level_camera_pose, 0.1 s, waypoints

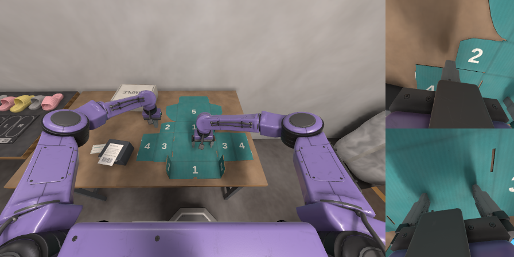R 56 657 382, 0 100 1, 100 0 1, 93. L -228 623 505, 0 100 1, 100 0 0, 0. Base. Head 0 53. Camera 672, 0 79 61, 100 0 0
R514664346500600501600500501093 L443656376500600501600500500000 B500500500 E500500

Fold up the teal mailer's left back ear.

R514667345500600500600500500094 L444666377500600500600500500000 E500499
